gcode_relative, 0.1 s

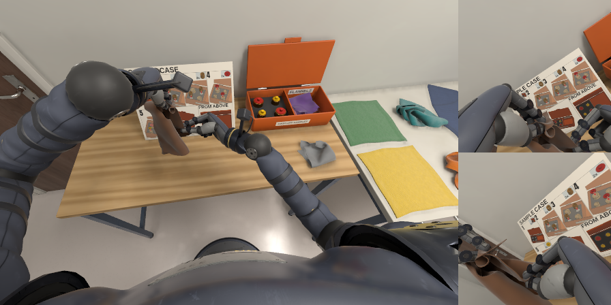R 476 72 1114, 2 99 -11, 99 -3 -12, 0, tips 14 40 125, 24 47 125, 6 51 126, -10 42 56, -22 42 51. L 484 104 1207, 25 -6 -97, -97 -2 -25, 0, tips 15 -42 124, 25 -52 126, 6 -54 125, -10 -43 56, -22 -42 51. Base. Head -8 58. Camera 118 -10 1526, 52 -7 -85, -14 -99 0

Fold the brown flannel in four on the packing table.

T1 G91 G1 X0.7 Y-2.5 Z4.2 A-3.3 B-0.4 C0.1 S0.4
T2 G91 G1 X-0.3 Y2.4 Z-0.9 A-2.3 B0.1 C-0.2 S0.0
